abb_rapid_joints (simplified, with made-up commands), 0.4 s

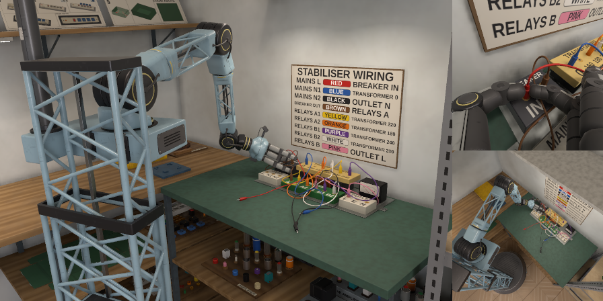R joints 3 72 7 92 66 -65 69, 843 -201 920, 46 -80 -39, -86 -51 3, 4, tips 0 -16 157, 30 102 174, 0 12 159, -30 99 175. Torso joints 705. Camera -857 -792 1505, 85 45 -29, 45 -89 -5
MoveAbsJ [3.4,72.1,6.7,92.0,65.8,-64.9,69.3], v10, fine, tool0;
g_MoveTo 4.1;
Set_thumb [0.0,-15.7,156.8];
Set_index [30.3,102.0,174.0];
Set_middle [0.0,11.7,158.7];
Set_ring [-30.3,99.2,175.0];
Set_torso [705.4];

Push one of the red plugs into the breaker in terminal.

MoveAbsJ [3.4,71.8,6.7,92.3,65.8,-64.9,69.3], v10, fine, tool0;
g_MoveTo 0.0;
Set_thumb [0.0,-1.3,148.7];
Set_index [30.3,107.7,169.5];
Set_middle [0.0,-10.4,145.6];
Set_ring [-30.3,98.9,175.2];
